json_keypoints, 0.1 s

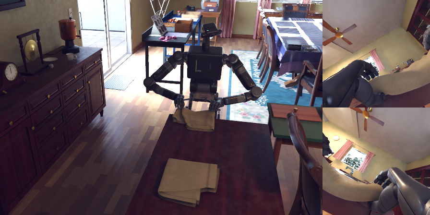R 553 -123 29, 88 18 -44, 45 -1 89, 48, tips 15 15 124, 21 78 125, 4 79 125, -12 77 122, -28 79 109. L 558 81 31, 87 -23 -44, -44 2 -90, 49, tips 15 -15 124, 21 -79 125, 4 -79 125, -12 -79 122, -28 -80 109. Base. Camera 2550 91 1026, -88 -16 -44, -18 98 0
{"right": {"points": [447.8, -145.4, 82.3, 537.8, -123.2, -1.1, 568.6, -123.8, 59.9], "thumb": [14.9, 15.4, 124.3], "index": [20.9, 78.1, 125.3], "middle": [4.4, 79.3, 125.2], "ring": [-12.3, 76.6, 121.6], "little": [-27.8, 78.6, 109.3]}, "left": {"points": [454.0, 109.2, 82.9, 543.0, 81.8, -0.3, 573.7, 80.6, 61.6], "thumb": [15.2, -14.6, 123.9], "index": [21.0, -78.5, 125.3], "middle": [4.3, -79.0, 124.9], "ring": [-12.4, -78.9, 121.9], "little": [-27.7, -80.4, 109.4]}, "base": [0.0, 0.0, 0.000]}

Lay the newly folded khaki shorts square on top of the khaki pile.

{"right": {"points": [437.9, -141.8, 74.9, 534.0, -119.5, -0.4, 558.9, -120.2, 57.5], "thumb": [14.9, 18.5, 124.3], "index": [20.9, 76.4, 125.2], "middle": [4.4, 77.6, 125.2], "ring": [-12.3, 76.3, 121.5], "little": [-27.8, 77.6, 109.3]}, "left": {"points": [445.0, 109.0, 75.7, 539.4, 81.3, -0.3, 564.8, 80.4, 59.1], "thumb": [15.2, -17.4, 123.9], "index": [21.0, -77.4, 125.3], "middle": [4.3, -79.1, 124.9], "ring": [-12.4, -75.4, 121.5], "little": [-27.7, -77.3, 109.4]}}
